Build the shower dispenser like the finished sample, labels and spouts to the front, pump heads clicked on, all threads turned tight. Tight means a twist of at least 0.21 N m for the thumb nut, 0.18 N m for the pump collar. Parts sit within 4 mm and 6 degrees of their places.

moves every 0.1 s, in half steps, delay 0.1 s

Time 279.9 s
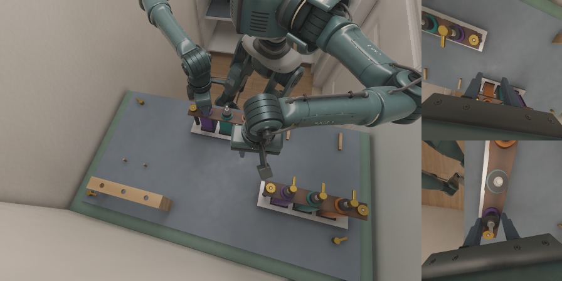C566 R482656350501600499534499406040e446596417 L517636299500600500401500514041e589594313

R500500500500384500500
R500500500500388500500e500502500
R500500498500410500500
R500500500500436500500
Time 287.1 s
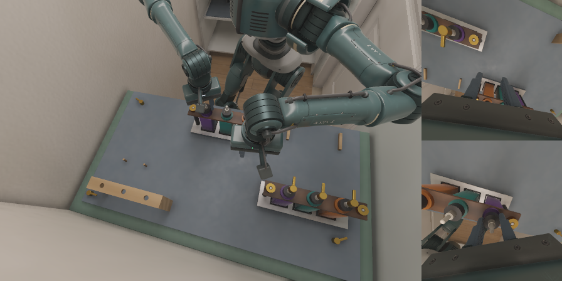C566 R481657350500600500400500498032e449590417 L517636299500600500401500514041e589594313

R502502498498618498500
R500502498500618498500
R500502498500618498500
R500502498498618498500
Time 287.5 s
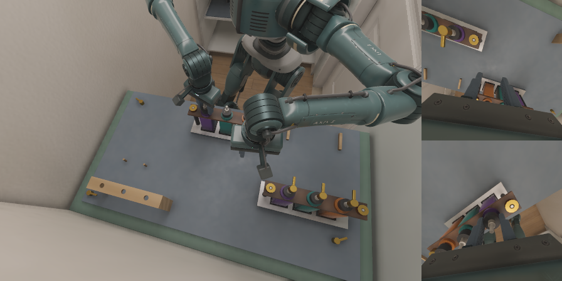C566 R482657350500600500435500576032e450586417 L517636299500600500401500514041e589594313

R500502498498618500500
R500502498498614500500
R500502498498592498500
R500502498498564498500
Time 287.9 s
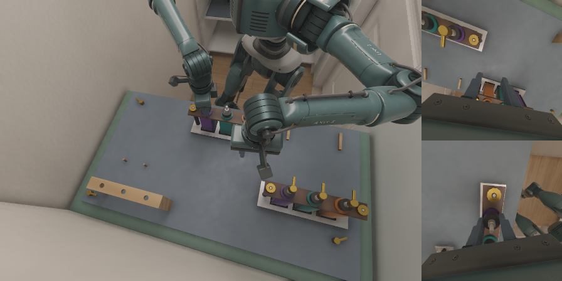C566 R482657350501600500512500599032e452582417 L517636299500600500401500514041e589594313

R500500498500532500500
R500500498500512500500
hold
hold
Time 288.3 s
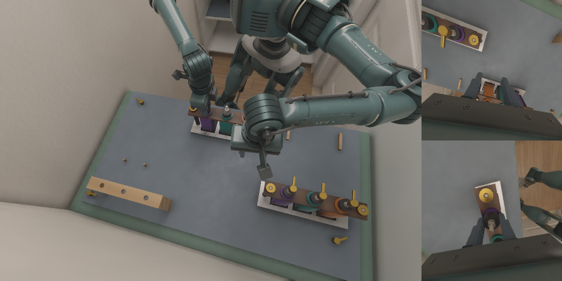C566 R482657350501600500526500596032e453581416 L517636299500600500401500514041e589594313

R498500500498496500510
R500500500498484500508
R500500500500446500500
R500502500500406500500
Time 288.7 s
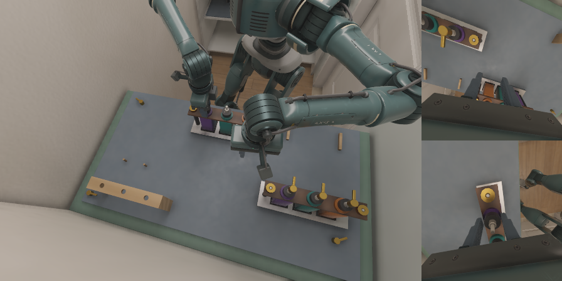C566 R482657350501600500507500600040e452582417 L517636299500600500401500514041e589594313

R500502500500386500500
R500500500500382500500
R500500500500382500500e492514501
R500500500500384500500
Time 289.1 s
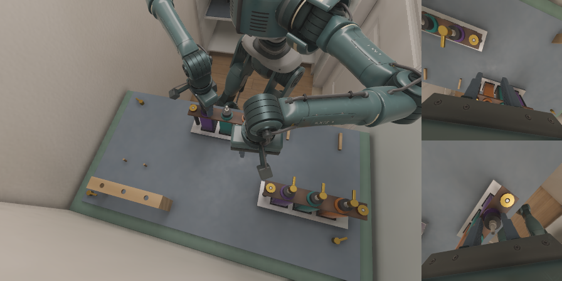C566 R482657350501600500428501569040e450587417 L517636299500600500401500514041e589594313

R500500500500384500500
R500500500500382500500
R500500500500382500500
R500500500500382500500
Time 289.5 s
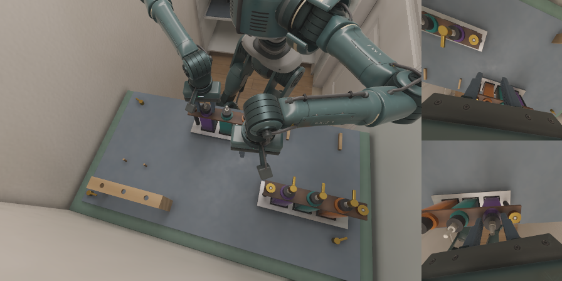C566 R482657350500600500401500487040e448591416 L517636299500600500401500514041e589594313

R500500500500384500500
R500500500500382500500
R500500500500382500500
R500500500500382500500
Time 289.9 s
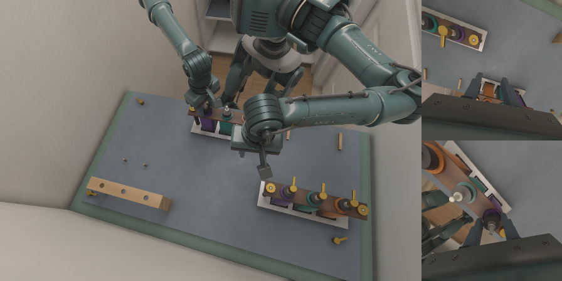C566 R482657350500600500448500415040e447594417 L517636299500600500401500514041e589594313

R500500500500382500500e498504502
R500500500500384500500
R500500500500384500500
R500502500500384500500
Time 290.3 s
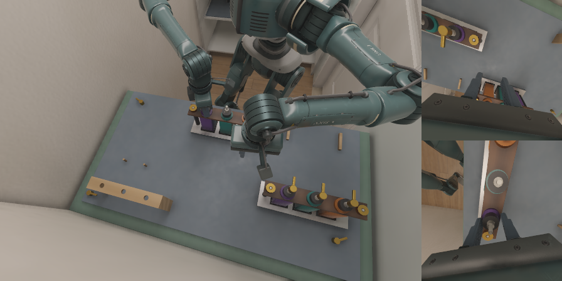C566 R482657350500600499534499406040e446596417 L517636299500600500401500514041e589594313

R500500500500384500500
R500500500500386500500
R500500500500410500500
R500500500500436500500
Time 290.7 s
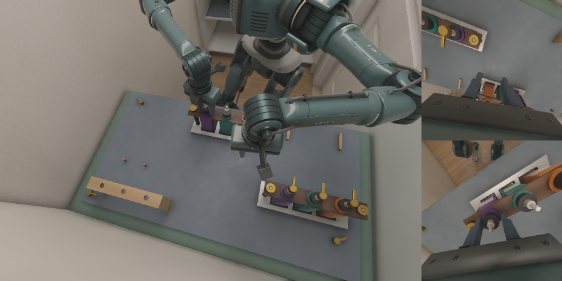C566 R481657350501600499591499459040e446599417 L517636299500600500401500514041e589594313

R500500500500470500500
R500500500500504500487
R500500500500552500500
R500500500500596500500
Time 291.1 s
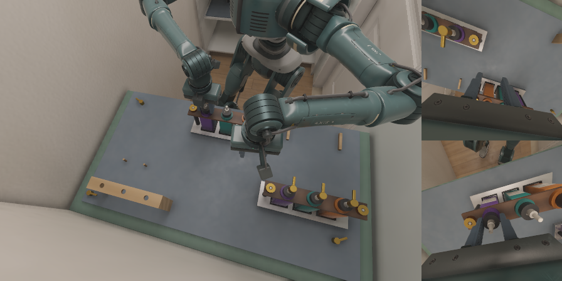C566 R481657350501600499590499456033e446599417 L517636299500600500401500514041e589594313

R500500500500614500500
R500500500500616500500
R502500500500616498493e502484502
R502500500500616498504
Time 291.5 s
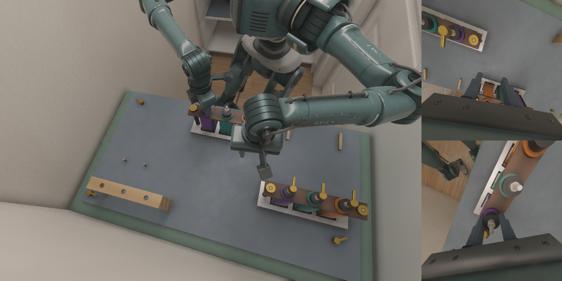C566 R481657350500600499523499403032e446596417 L517636299500600500401500514041e589594313

R502500498500618498500
R500500498500616500490
R500500498500616500500
R502500498500618498500
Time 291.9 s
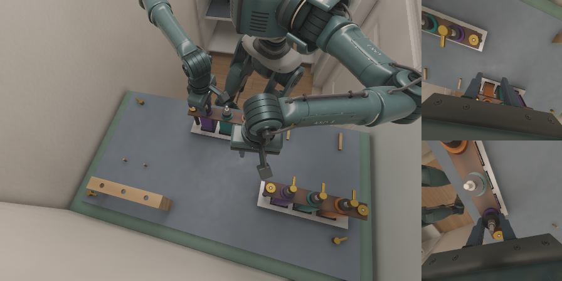C566 R481657350500600500439500421032e447594417 L517636299500600500401500514041e589594313

R500500498500618498500
R502500498498618500500
R502500498498618500500
R502500498498618498500
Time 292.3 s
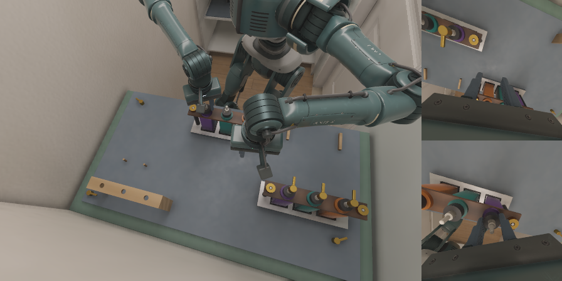C566 R482657350500600500400500497032e448591417 L517636299500600500401500514041e589594313

R500500498498618498500e508480499
R500500498498614498500
R500500498498594498500
R500500498498570498500
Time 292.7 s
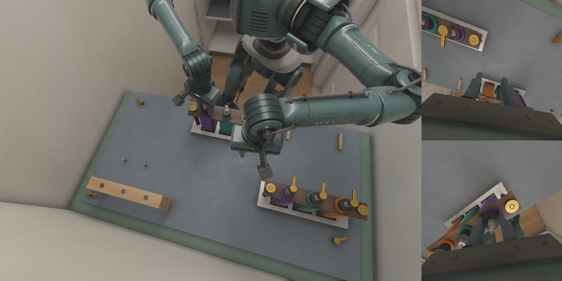C566 R482658350500600500430500572032e450587417 L517636299500600500401500514041e589594313

R500500498498540498500
hold
hold
R500500498498502500510
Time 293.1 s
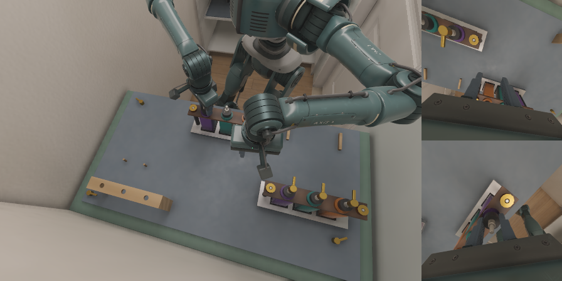C566 R482658350500600500443500582032e450586417 L517636299500600500401500514041e589594313

hold
R500500498
hold
hold
hold
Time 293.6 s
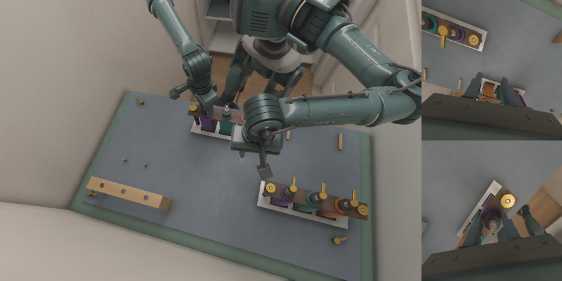C566 R482657350501600499444501583042e450586417 L517636299500600500401500514041e589594313

R500480500 L508506481498488500492
R500458500 L517514455496474500500
R500444500 L527522430496460502500
R494442502 L535526412494448502500
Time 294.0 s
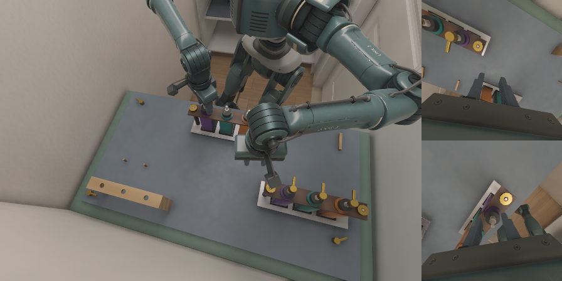C566 R482650350501600499444501583042e451582418 L520639290500600498400500496033e591596313

R465458509 L542530403492442497500
R433482517 L544532401490440497500
R410508521 L548532403490438497500
R404528525 L555532408492438495500e490500497
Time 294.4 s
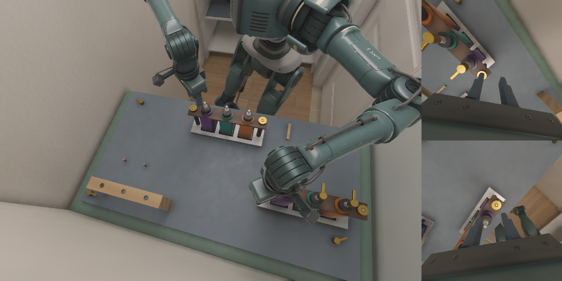C566 R469645353500600499444501583042e444581424 L531646269504600493412500452033e591599313

R404536525 L569532417492438493500
R410534523 L580530430492436493500
R433526517 L592532445492436493500
R455518511 L600532456494438494500
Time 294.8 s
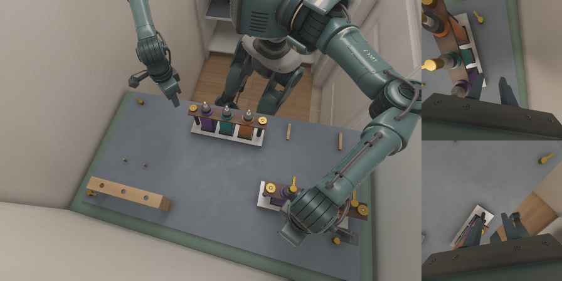C566 R450652358501600499444501583042e436586432 L548653253512599492445500416033e592600313

R480508504 L605532464497440492500
R494502502 L605532470497440492500
L598540473497440492500
L590554477499440492500
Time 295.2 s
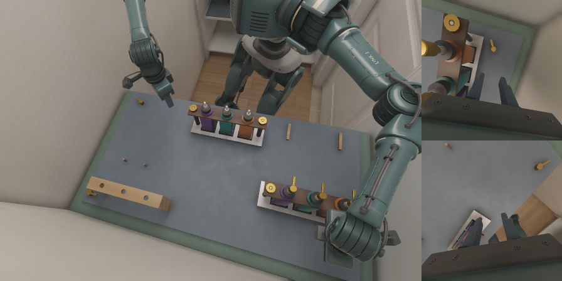C566 R447653359500600499444501583042e435587433 L571661247521598498489500401033e595604314

L563574485501448492500e474518494
L537586493501458492500
L518570497498474496500
L508548501498488498500
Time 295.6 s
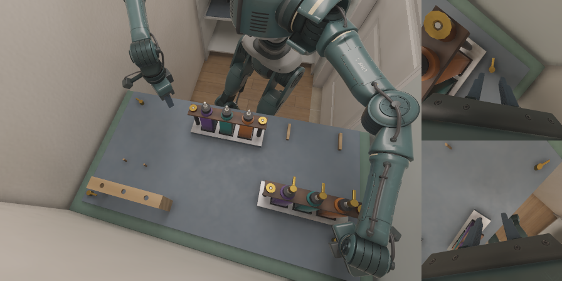C566 R447653359500600499444501583042e435587433 L581677245525597506522500402033e589610312

L504524500
L500508500500500500500
L498500500
hold
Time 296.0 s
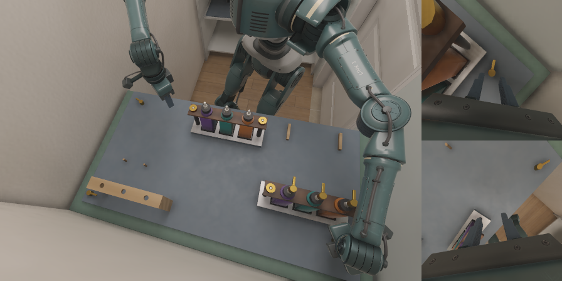C566 R447653359500600499444501583042e435587432 L582680245525597506523500403033e588611312

hold
hold
L504514500
L508530503500498500500
L510538503
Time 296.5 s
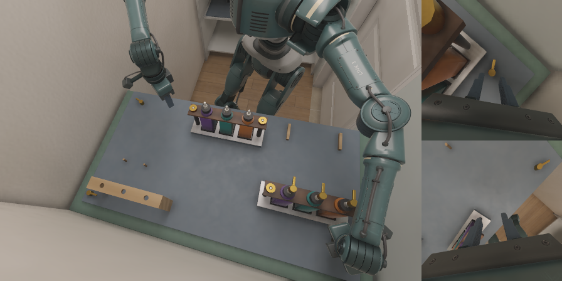C566 R447653359500600499444501583042e435587432 L582682245525597506524500403033e588612312

L510538501
L508532503
L506522500
L502512500
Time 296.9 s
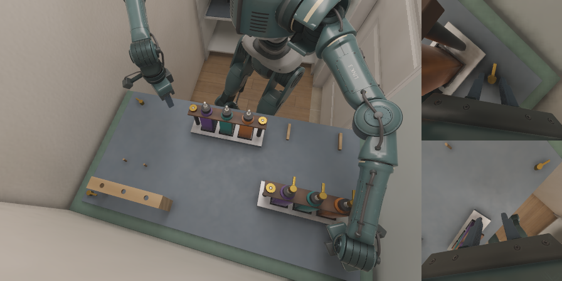C566 R447653359500600499444501583042e435587432 L584690245525597506524500403033e587616311

L500504500
hold
L500498500500500500476
hold
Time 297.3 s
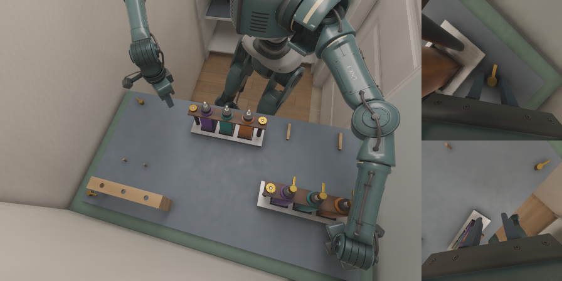C566 R447653359500600499444501583042e435587432 L584691245525597506524500403033e586616311

hold
hold
hold
hold
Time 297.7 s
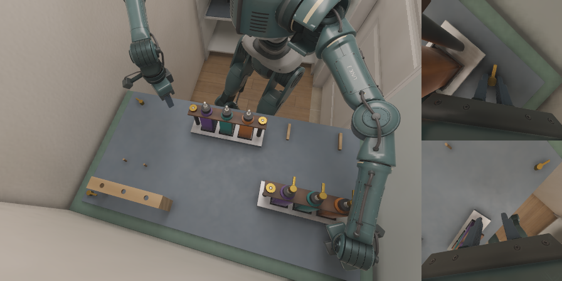C566 R447653359500600499444501583042e435587432 L584691245525597506524500403018e586616312

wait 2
L500478500500498500500
L500450500500496500500
L500420500500492500500
Re500498500 L500398502500488500500e514456503
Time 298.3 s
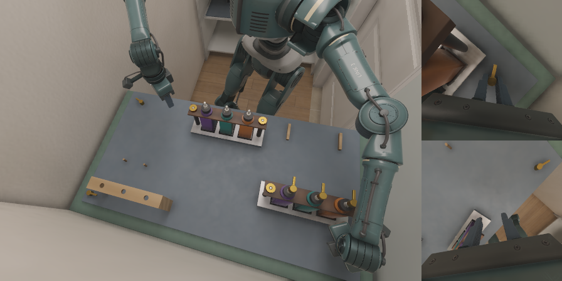C566 R447653359500600499444501583042e435587432 L584680245525597507527500404018e589611312

L500388502502486500500
L496386506502484500500
L489388517500482498500
L482392531500480498500
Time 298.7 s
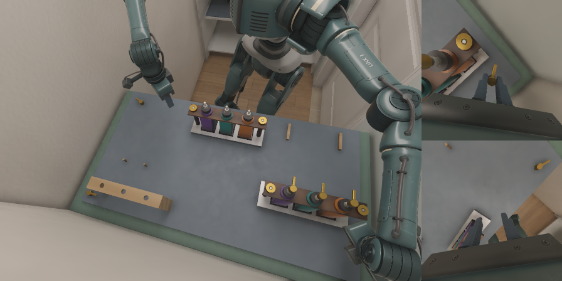C566 R447653359500600499444501583042e435586432 L583656247523597510539500408018e592602313

L468404550500476500500
L455424567502472500500
L446446582502472500500e537490515
L439466592502474500500e535482517
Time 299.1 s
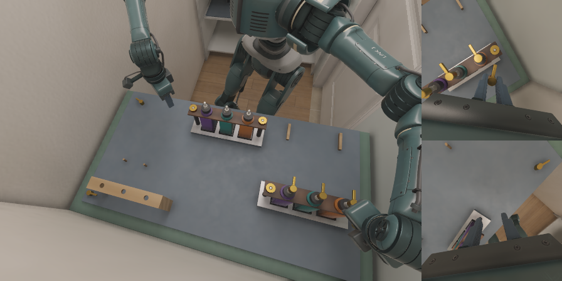C566 R447653359500600499444501583042e435586432 L574638261521597514556500417018e600599316

L436482597502474500500e531482516
L436490599502474500500e525490514
L434494601502474500500e517496509
L434496601502474500500e510500505
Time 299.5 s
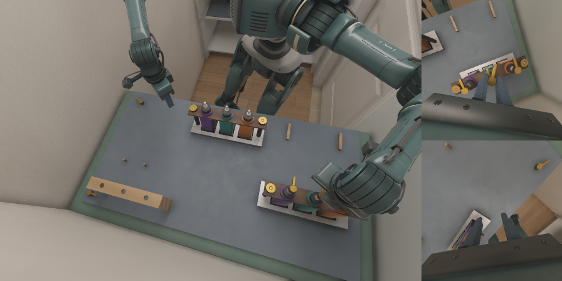C566 R447653359500600499444501583042e435586432 L560635282519597517571499429018e606596319

L432496599502474500500e504500502
L432494599502474502500e496492500
L432494601504476502500
L432494601502474500500
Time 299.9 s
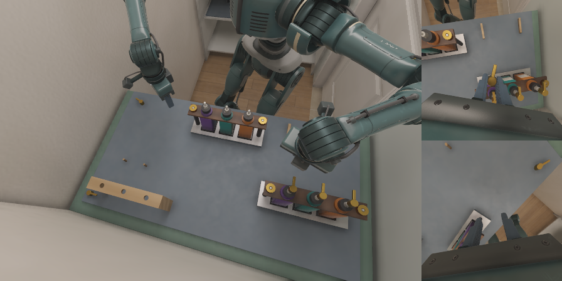C566 R447653359500600499444501583042e435586432 L545633303515597521583500444018e605595319

L432496601502474500500
L432494599502476502500
L432494601502474502500e462462495
L432496601504474500500e456454497
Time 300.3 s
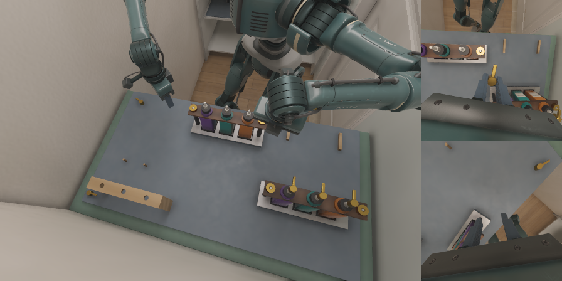C566 R447653359500600499444501583042e435586432 L531632324510597522592499460018e599588318

L434502595504474500500
L441512586502476502500
L464526553502484502500
L486536521502492500500
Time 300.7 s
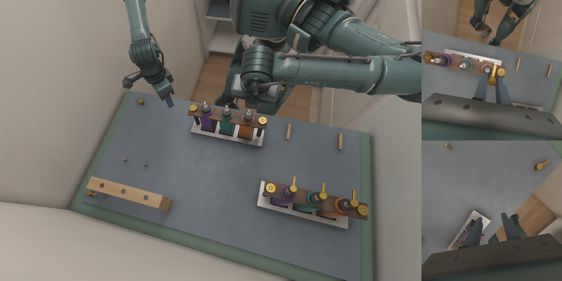C566 R447653359500600499444501583042e435586432 L519634341506597524597500475018e590582317

L496528504
hold
hold
L500500502
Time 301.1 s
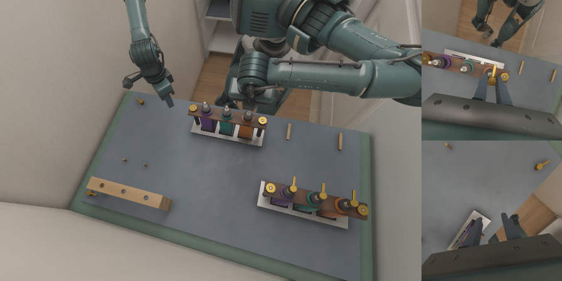C566 R447653359500600499444501583042e435586432 L519638342506597525597500477018e589583317

hold
hold
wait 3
L500516500
L500532500
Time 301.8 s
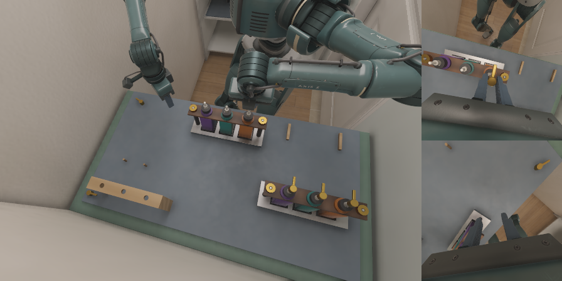C566 R447653359500600499444501583042e435586432 L518639342506597525597500477018e589583316

L500532500500502500500
L500522500
L500518500
L500516500e500516494
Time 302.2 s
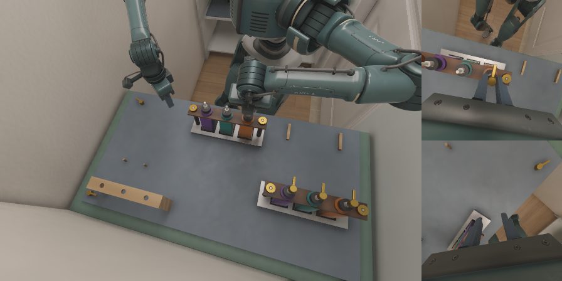C566 R447653359500600499444501583042e435586432 L518645342507597525597500476018e588585316

L500518500
L500522502
L500520502
hold
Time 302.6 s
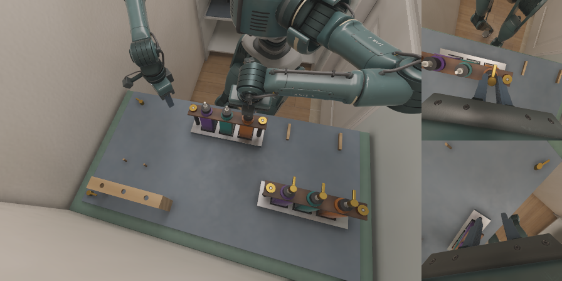C566 R447653359500600499444501583042e435586432 L518646342506597525597500476018e588587315

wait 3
L500508500500500500510
L500494500500500500509
L500476500
L500462500498500502500
